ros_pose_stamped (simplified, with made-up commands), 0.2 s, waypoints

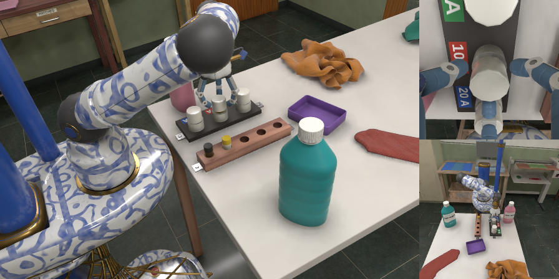R 429 90 83, 0 0 -100, -51 -86 0, 53, tips 0 -34 147, 30 17 147, -30 17 146. Base. Camera 60 -683 669, 29 70 -65, 88 -47 -11
pose: {position: {x: 0.4288, y: 0.0903, z: 0.0829}, orientation: {x: -0.965, y: 0.262, z: 0.002, w: 0.000}}
gripper: {position: 0.0528}
thumb: {thumb_x: 0.0000, thumb_y: -0.0342, thumb_z: 0.1467}
index: {index_x: 0.0297, index_y: 0.0168, index_z: 0.1466}
middle: {middle_x: -0.0302, middle_y: 0.0175, middle_z: 0.1465}
base: {forward: 0.0000, left: 0.0000, turn_left: 0.000}

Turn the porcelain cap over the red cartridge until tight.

pose: {position: {x: 0.4278, y: 0.0904, z: 0.0818}, orientation: {x: -0.965, y: 0.263, z: 0.002, w: 0.000}}
gripper: {position: 0.0438}
thumb: {thumb_x: 0.0000, thumb_y: -0.0292, thumb_z: 0.1467}
index: {index_x: 0.0257, index_y: 0.0148, index_z: 0.1466}
middle: {middle_x: -0.0262, middle_y: 0.0155, middle_z: 0.1464}
base: {forward: -0.0001, left: 0.0000, turn_left: 0.000}
